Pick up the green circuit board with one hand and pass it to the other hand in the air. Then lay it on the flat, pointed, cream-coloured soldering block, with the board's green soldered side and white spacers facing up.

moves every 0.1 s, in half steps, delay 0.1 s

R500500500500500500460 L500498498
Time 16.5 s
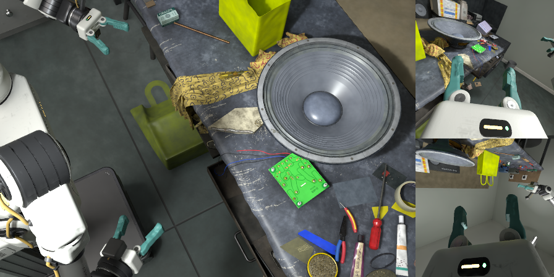C567 R465723300538529588411535527072e436645301 L441731418586507450450493413072e334679439

R505508505499500494460
R512522517498500484460
R528544535498500470500 L498500500
R545566555497502456500
R557580572496506446460e580568494
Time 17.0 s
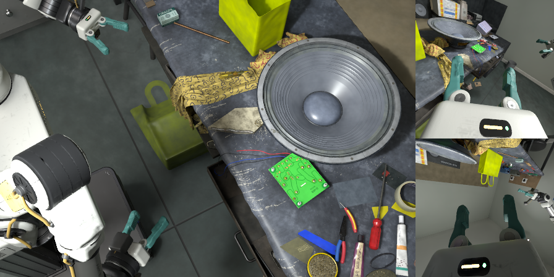C567 R469730306542524588417549526051e443649301 L441731418586507450451493413072e334679439

R562584583495510442478e578578495
R563578587494516446500
R563572591492522451500
R568568595491528455500e548580512
R572564596489534461500e540576513
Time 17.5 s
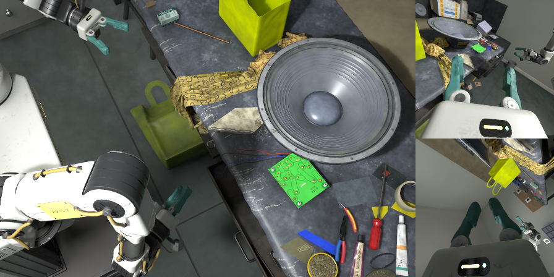C567 R487750328559505581452582530016e462669302 L441731418586507450451493413072e334679439

R578562593488540469500e532574530
R577558591485546478500 L500498498
R583556587480556486500
R586554576473562495500
R586552560468566506500e499544559
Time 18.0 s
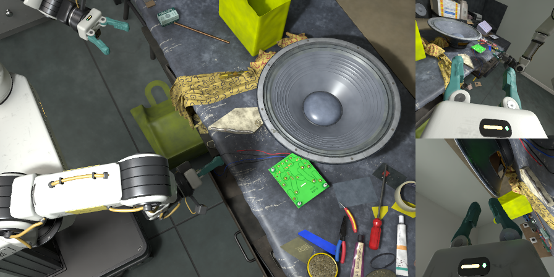C567 R508766351586498551484594530016e470688310 L442731418586507450451493413072e334679439

R582550545467568514500e492534565
R574546527464566520500e491534556
R564542512465562526500
R551534502471550526500
R534522498479536523500
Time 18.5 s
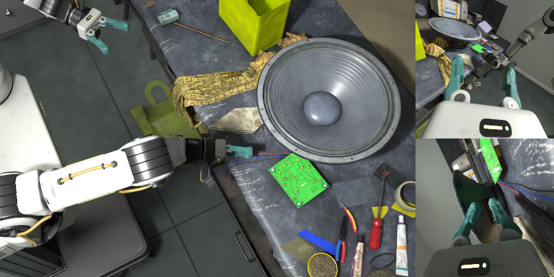C567 R528779360598519495482598510016e469699324 L441731418586507450451493413072e334679439

R518510496488520514500
hold
hold
hold
hold
hold
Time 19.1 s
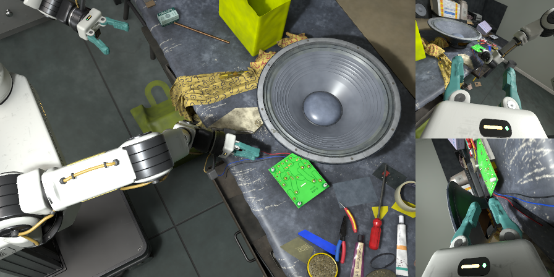C567 R532781359595526482475597505016e468703327 L441731418586507450451493413072e334679439

R502496496
hold
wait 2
R506508497
R515520494
R527534493
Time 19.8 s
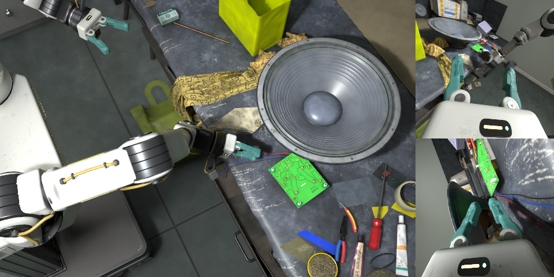C567 R532782359595526482475597505016e468703327 L441731418586507450451493413072e334679439

R535540490
R537536490
R537524490
R537510492
R537502492
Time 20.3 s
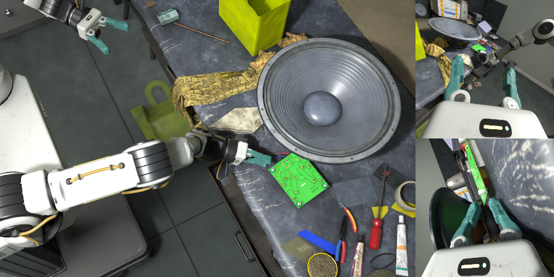C567 R541791357595526481475597505016e467713328 L441731418586507450451493413072e334679439

R537498492
R535498490
R529498492
R519498494
hold
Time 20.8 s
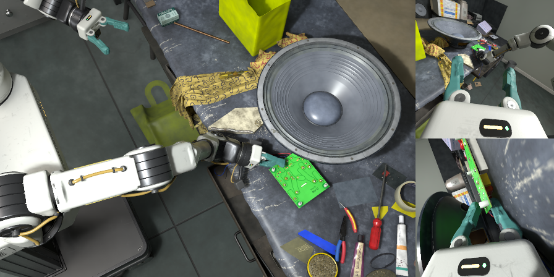C567 R551791355595526481475597505016e467718327 L441731418586507450451493413072e334679439

hold
hold
R500496498500500500485
hold
hold
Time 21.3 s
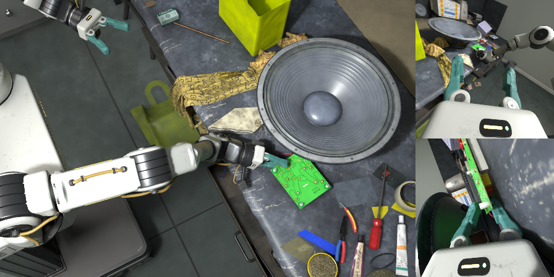C567 R552791355595526482475597505016e466718327 L441731418586507450451493413072e334679439

hold
hold
hold
hold
hold
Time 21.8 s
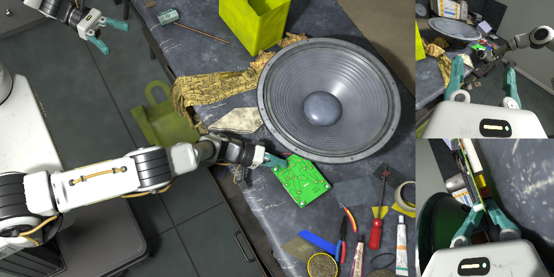C567 R552791355595525482475597505003e466718327 L441731418586507450451493413072e334679439

hold
hold
R496500500
hold
hold
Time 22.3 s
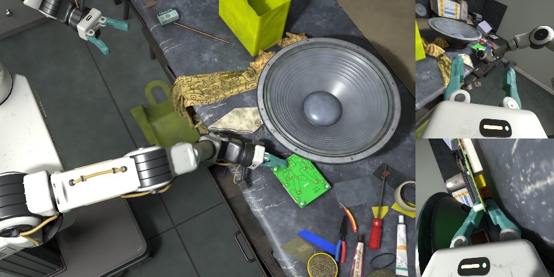C567 R552791355595525481475597505002e466719327 L441731418586507450451493413072e334679439

hold
hold
hold
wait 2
R498492496499500494500 L503502494495502505460
R493482495499498488500 L513508490485502510460
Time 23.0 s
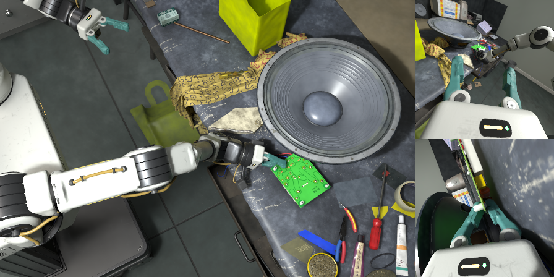C567 R552791355595525481475597505002e466719327 L441731418586507450451493413072e334679439

R485470492497496478500 L526518483472504517460
R474460487497492472500 L535526476462506523500
R454456483497480474500 L545534470455508530500
R435456480498470482500 L551540468451508532469
R423456477500464486500 L554546465450506534500
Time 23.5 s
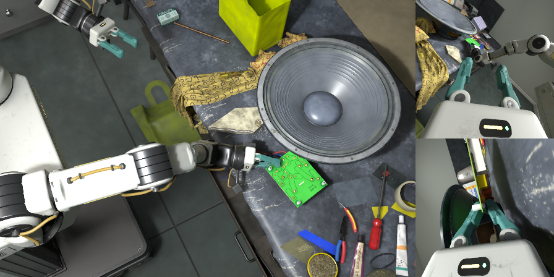C567 R546784353599508489492600501002e468713326 L449737414582507444450462422032e346682445

R419458481501460490500 L554550463448506534500
R419462494501458492500 L558554463448506536500
R425468511499458494500 L562556462450506536500e588554510
R429474527500456496500 L564556462450504536500e587560502
R430476537500454498500 L566556460448502534500e586566494
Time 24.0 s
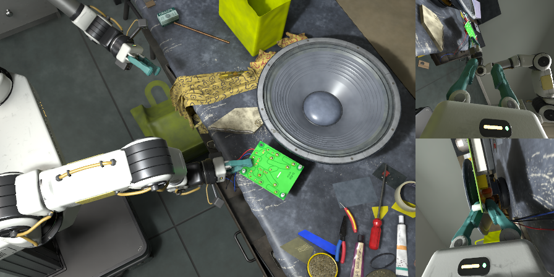C567 R525774351597501524499600500002e469697322 L464750404576504436465419453025e369694450

R428476541502454498500 L567554458448502534500e585566486
R430476541502454498500 L567552456448502534500e582568476
R430478539500454498500 L565544456449502530500e571564471
R436480536500458498500 L556534461455502526500
R447484529502468498500 L543522469466500520500
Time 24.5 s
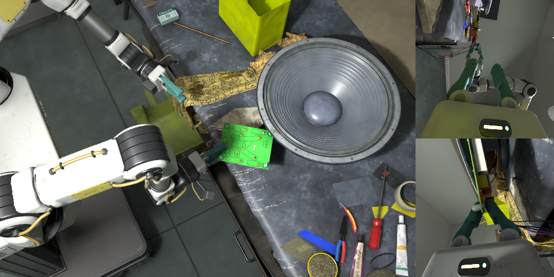C567 R507769361580501561499600500002e467690325 L482764393574496433493400498025e390710445

R466486518502478498500 L528510481479500513500
R483492510 L513504490491498505500
R493496505
hold
L498496500500500500500
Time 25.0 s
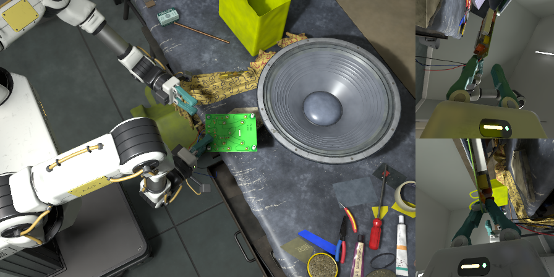C567 R500767366568500573500600500002e465688327 L489768388574492433503401516025e397717441

hold
L498498500
hold
hold
L498498498
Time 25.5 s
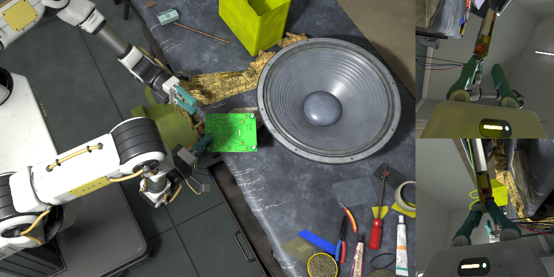C567 R500767366568500573500600500002e465688327 L489768389574492433503401516025e397716441

hold
hold
hold
hold
hold
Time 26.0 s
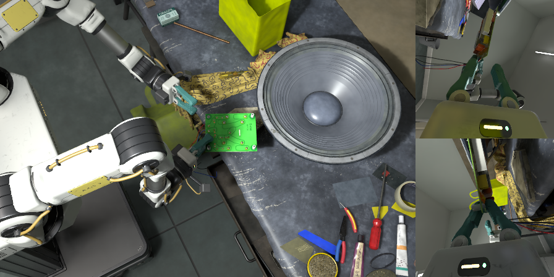C567 R500767366568500573500600500002e465688327 L489768389574492433503401516025e397716441

hold
hold
L507496493505500495500
L516492484513502490500
L527488477519504488500
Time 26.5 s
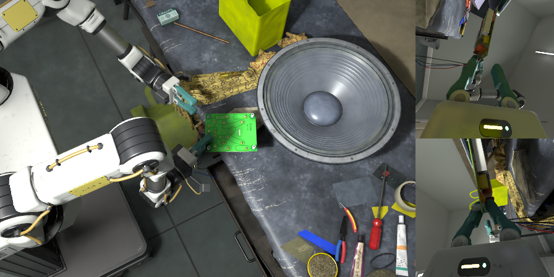C567 R500767366568500573500600500002e465688327 L489767388574492433502401515025e397717441

L535488470522504485500
L536492467517502488500
L533496470
L523498475
L516498482
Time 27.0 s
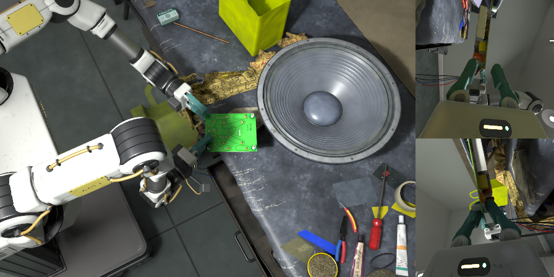C567 R500767366568500573500600500002e465688327 L498766381571494430492400501025e404717436

L509498489
hold
hold
L496498500502500500475
hold
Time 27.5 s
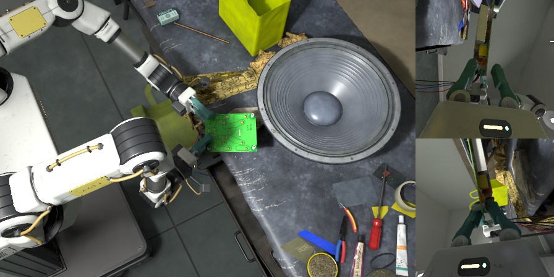C567 R500767366568500573500600500002e465688327 L500766378572494431493400501025e406718434

L498498500500500500500
hold
hold
hold
hold
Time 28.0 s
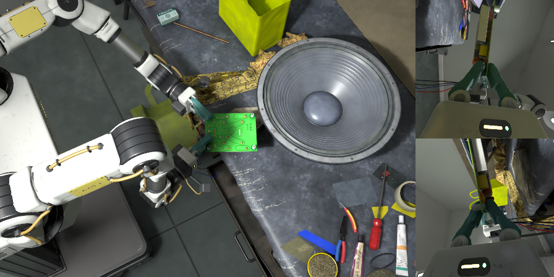C567 R500767366568500573500600500002e465688327 L500766379572494430493400501002e406717434

hold
hold
hold
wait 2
L496496498
hold
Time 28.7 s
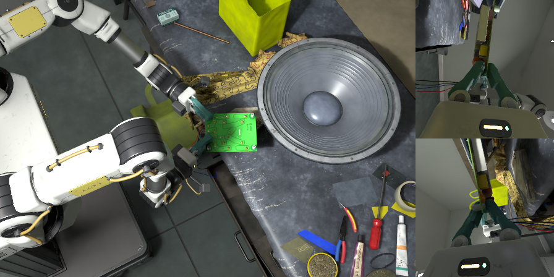C567 R500767366568500573500600500002e465688327 L500766379572494430493400500002e406717434

hold
R500498498
hold
R500498498500500500526
hold
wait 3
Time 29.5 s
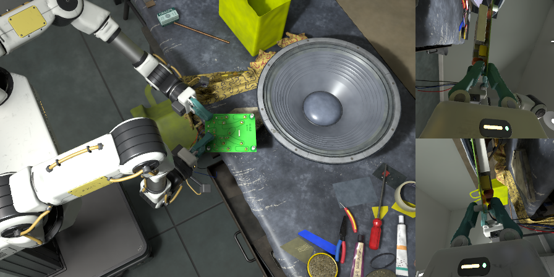C567 R500767366568500573500600500032e465688327 L500766379572495430493400500002e406717434

hold
R496498498
R491498493
R486498484
R480498468 L498498502500498500500
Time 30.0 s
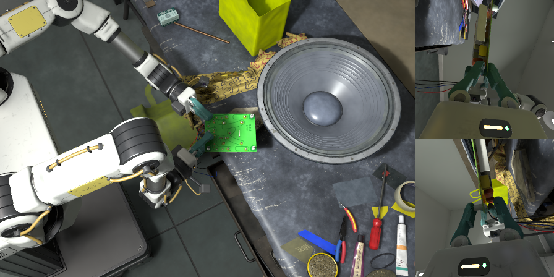C567 R499767365568500573500600500032e466688327 L500766379572495430493400500002e406717434

R480498454 L497500506500492500500
R490498437 L496504515498484500500e475524513
R505498427 L493508523498476500500
R517498421 L491510529498468500500
R521498425e509508475 L492512533498464500500
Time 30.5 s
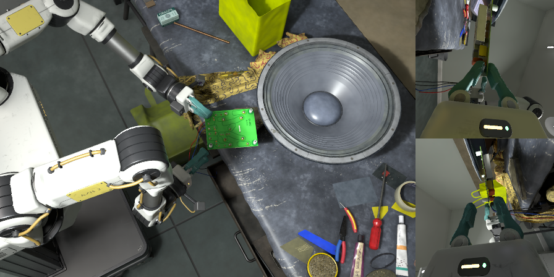C567 R496767352568500573500600500032e467688322 L499767382579495438494400500002e401721437

R517500442 L490514535496464500500
R511498460 L490514535496464500500
R506498481 L490512535498464500500
R501498494 L492512533498466500500e454558485
L499518528498470502500
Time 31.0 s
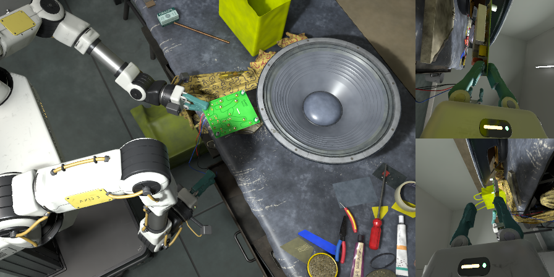C567 R500767339568500573500600500032e469689317 L498771392595495470495400500002e385738438

L512522519501476506500
L529528509501486510500
L540532499502494514500
L538534495504498518500
L527534493505500522500
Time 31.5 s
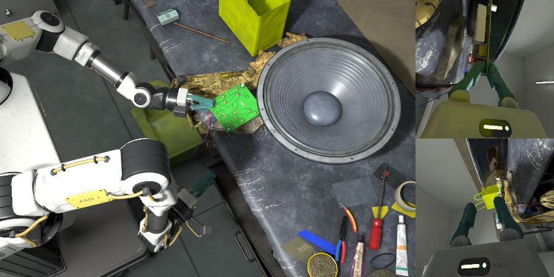C567 R500767339568500573500600500032e469689317 L503778395599502485502400500002e388743433

L516532496503502526500
L506528497503500526500
L502522498505500522500
L500514500504500516500
hold
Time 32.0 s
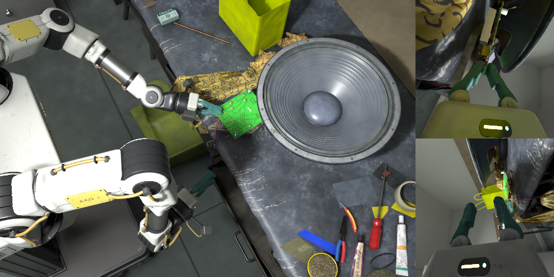C567 R500767339568500573500600500032e469689317 L507786394596522485522403496002e395738433

hold
hold
hold
hold
L500498500500500500510
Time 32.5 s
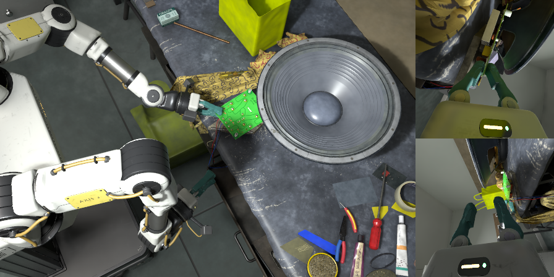C567 R500767339568500573500600500032e469689317 L507787394596526485525403496002e397736433

L500498500500500500508
hold
hold
hold
hold
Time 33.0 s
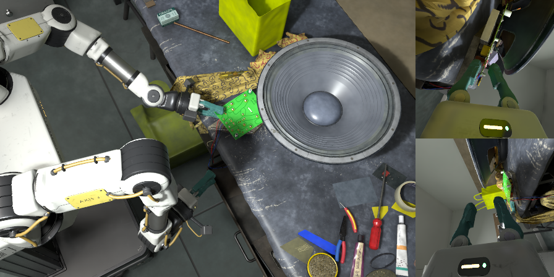C567 R500767339568500573500600500032e469689317 L508787394596526485525403496014e397736433

hold
L490498499
L480498500e495488511
L466498504e490480519
L454498505498500500526e481482522
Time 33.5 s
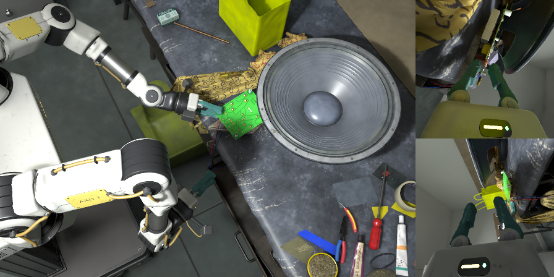C567 R500767339568500573500600500032e469689317 L506787394596526485525403496014e396735434

L443490509e465480528
L435476510e454474534
L425460511e446464539
L421448510e444452539
L429450509e460438533
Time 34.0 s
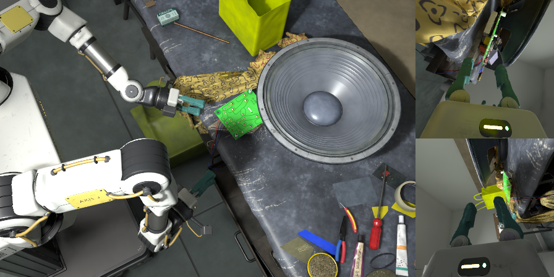C567 R500767339568500573500600500032e469689317 L489782397595526486526403496040e384725445

L446460506e473444523
L468474504e481468512
hold
hold
hold
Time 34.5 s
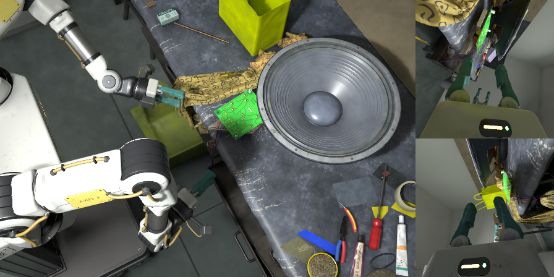C567 R500767339568500573500600500032e469689317 L479775399595526485526403496040e380717448

hold
hold
L498498500
hold
hold
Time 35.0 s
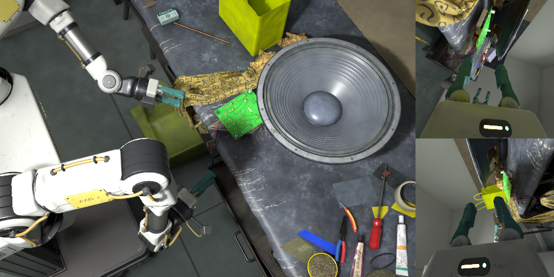C567 R500767339568500573500600500032e469689317 L479775399595526485526403496040e380717448

hold
hold
hold
hold
hold
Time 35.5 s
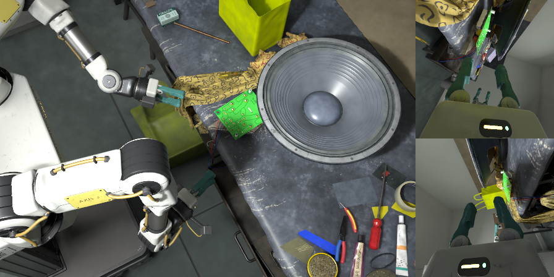C567 R500767339568500573500600500032e469689317 L479775399595526485526403496040e379717448

done
